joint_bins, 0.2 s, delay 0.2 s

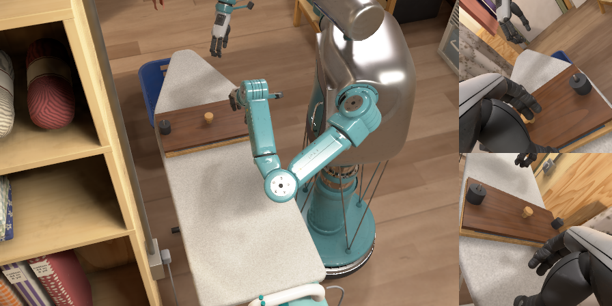R joints 96 72 -86 109 109 -61 -32, 456 -273 1022, 0 0 -100, 42 91 0, 42, tips 15 19 124, 21 75 126, 4 75 125. L joints 65 36 -47 129 73 -86 13, 390 68 1033, -1 -1 -100, -42 91 0, 53, tips 15 -12 124, 21 -81 126, 4 -81 125. Torso joints 303. Base. Camera 439 1228 2224, 0 -64 -77, -100 1 -1

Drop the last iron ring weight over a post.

128 128 128 128 128 128 128 112 128 128 128 128 128 128 128 128 128 128 129 128 128 128 128 127 142 128 128 128 128 128 128 128 128 128 128 128 128 128
